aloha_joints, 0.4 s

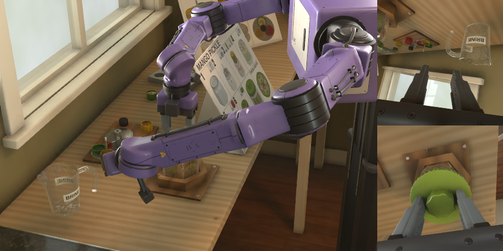R joints 76 0 96 78 38 113 152, 455 100 137, 0 -1 -100, -93 38 0, 54. L joints 95 62 62 78 -1 -57 -76, 607 284 177, 33 -78 -53, 92 39 -1, 38. Torso joints 814. Base. Camera 466 1516 944, -2 -88 -48, -100 4 -3
[1.659, 1.087, 1.091, 1.357, -0.018, -0.989, -1.332, 0.41, 1.320, 0.004, 1.668, 1.365, 0.655, 1.976, 2.650, 0.58, 0.814, 0.000, 0.000, 0.000]

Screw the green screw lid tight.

[1.659, 1.087, 1.091, 1.356, -0.018, -0.989, -1.332, 0.41, 1.386, 0.007, 1.600, 1.367, 0.769, 1.902, 2.125, 0.58, 0.814, 0.000, 0.000, 0.000]
